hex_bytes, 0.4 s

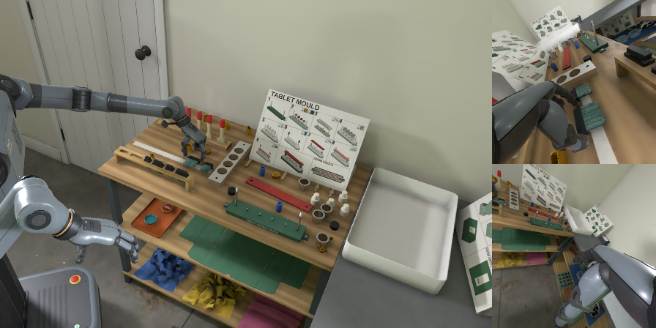R -271 825 620, 0 100 0, 95 0 32, 96, tips 17 -13 122, 29 106 123, 6 107 125, -18 107 121. L -139 1135 1365, -4 99 -16, -95 1 30, 40, tips 17 -7 123, 27 -84 125, 6 -44 75, -13 -40 66. Base. Camera 1161, 4 65 76, 100 -7 0

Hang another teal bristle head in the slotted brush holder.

8008008008008008000008008008008008008008008008008008008007F47FD859800800800A1780180B800805822801800800800800800800800800800
